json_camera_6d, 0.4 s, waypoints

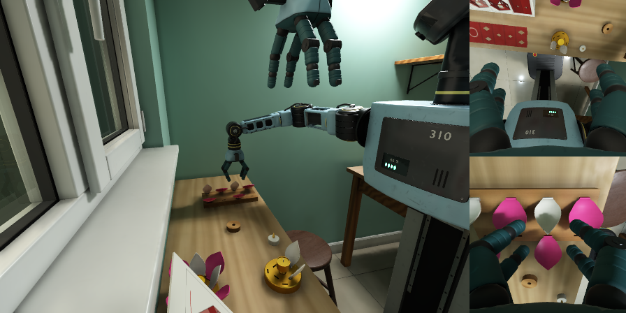R 2 93 1009, 3 96 29, 97 -9 21, 52, tips 19 -34 131, 19 34 131, -19 33 131, -19 -33 131. L 109 -132 369, 3 95 30, -29 -28 92, 112, tips 19 66 131, 19 -66 131, -19 -66 131, -19 66 131. Base. Camera 498, -3 -95 -30
{"right": {"position": [0.002, 0.093, 1.009], "rotation": [-0.224, -0.272, 0.936, 0.974, -0.090, 0.207], "gripper": 0.052, "thumb": [0.019, -0.034, 0.131], "index": [0.019, 0.034, 0.131], "middle": [-0.019, 0.033, 0.131], "ring": [-0.019, -0.033, 0.131]}, "left": {"position": [0.109, -0.132, 0.369], "rotation": [-0.956, 0.111, -0.271, -0.292, -0.275, 0.916], "gripper": 0.112, "thumb": [0.019, 0.066, 0.131], "index": [0.019, -0.066, 0.131], "middle": [-0.019, -0.066, 0.131], "ring": [-0.019, 0.066, 0.131]}, "base": [0.000, 0.000, 0.000]}

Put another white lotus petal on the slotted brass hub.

{"right": {"position": [0.003, 0.141, 1.026], "rotation": [-0.219, -0.287, 0.933, 0.975, -0.087, 0.202], "gripper": 0.052, "thumb": [0.019, -0.035, 0.131], "index": [0.019, 0.034, 0.131], "middle": [-0.019, 0.033, 0.131], "ring": [-0.019, -0.033, 0.131]}, "left": {"position": [0.110, -0.132, 0.369], "rotation": [-0.956, 0.111, -0.271, -0.292, -0.275, 0.916], "gripper": 0.112, "thumb": [0.019, 0.066, 0.131], "index": [0.019, -0.066, 0.131], "middle": [-0.019, -0.066, 0.131], "ring": [-0.019, 0.066, 0.131]}, "base": [0.000, 0.000, 0.000]}
